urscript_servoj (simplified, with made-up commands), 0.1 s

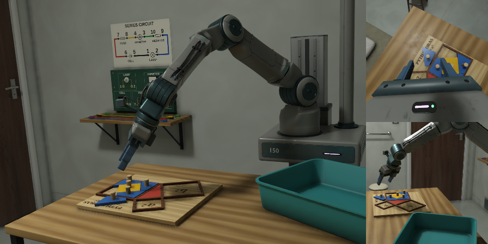R joints 38 49 23 77 -60 39 -108, 686 -360 133, 30 -46 -83, -84 -55 0, 70. Torso joints 507. Base. Camera 1598 325 443, -87 -46 -18, -46 89 -6
servoj([0.6712, 0.8638, 0.4039, 1.3493, -1.0390, 0.6823, -1.8847])
rq_move(93)
set_torso([0.507])
set_base([0.000, 0.000, 0.0000])

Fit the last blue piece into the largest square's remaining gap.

servoj([0.5847, 0.9181, 0.3399, 1.2483, -1.0219, 0.7952, -1.7377])
rq_move(181)
